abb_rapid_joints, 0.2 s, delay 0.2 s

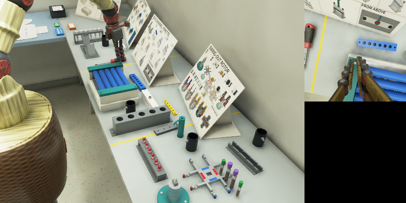R joints -47 44 26 60 -8 42 -144, 572 541 149, 15 3 -99, 27 -96 1, 8. Torso joints 338. Base. Camera 205 -851 886, 31 75 -59, 93 -36 3
MoveAbsJ [-46.7,44.3,26.1,60.2,-7.6,41.9,-143.6], vmax, fine, tool0;
g_MoveTo 7.7;
Set_torso [338.1];
Set_base [0.0,0.0,0.0];

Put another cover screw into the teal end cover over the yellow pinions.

MoveAbsJ [-47.9,42.3,28.1,62.0,-13.4,37.7,-134.2], vmax, fine, tool0;
g_MoveTo 5.4;
